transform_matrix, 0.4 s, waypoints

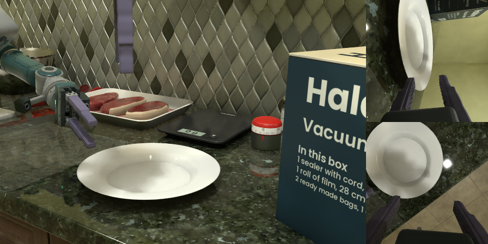R 367 -164 1130, 0 0 -100, 0 -100 0, 80. L 312 8 972, 38 -89 -24, 9 -22 97, 36. Camera 330 -746 1214, 20 94 -29, 98 -20 1
right matrix: 1.000 0.001 0.000 0.367 0.001 -1.000 0.000 -0.164 0.000 0.000 -1.000 1.130; gripper: 0.080
left matrix: 0.921 0.094 0.377 0.312 0.389 -0.223 -0.894 0.008 0.000 0.970 -0.242 0.972; gripper: 0.036

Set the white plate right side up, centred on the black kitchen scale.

right matrix: 1.000 0.000 0.000 0.367 0.000 -1.000 0.000 -0.164 0.000 0.000 -1.000 1.130
left matrix: 0.854 0.126 0.505 0.318 0.520 -0.206 -0.829 0.018 0.000 0.970 -0.242 0.967
